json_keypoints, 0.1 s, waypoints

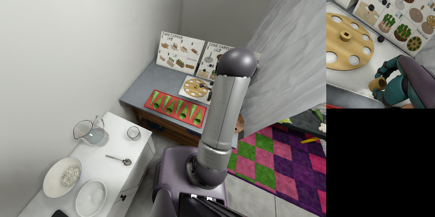R 591 -130 66, 1 0 -100, 91 -42 1, 22, tips 15 28 124, 24 63 125, 6 65 125, -10 41 57, -22 41 52. Base. Head 8 58. Camera 12 163 760, 52 7 -85, 14 -99 0
{"arm": {"points": [590.5, -130.1, 186.4, 572.6, -121.5, 66.2, 610.3, -139.1, 66.5], "thumb": [14.6, 27.5, 124.0], "index": [24.3, 63.4, 125.1], "middle": [5.7, 64.8, 124.9], "ring": [-9.9, 40.6, 57.4], "little": [-21.9, 41.3, 51.9]}, "base": [0.0, 0.0, 0.000], "head": [0.141, 1.012]}

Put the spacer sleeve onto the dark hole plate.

{"arm": {"points": [518.1, -186.5, 274.7, 506.5, -180.2, 154.6, 530.2, -194.0, 154.7], "thumb": [16.6, 48.5, 117.0], "index": [22.3, 53.4, 122.1], "middle": [5.7, 54.8, 120.9], "ring": [-9.9, 42.9, 55.9], "little": [-21.5, 41.2, 51.8]}, "base": [0.3, 0.5, -0.001], "head": [0.129, 1.010]}
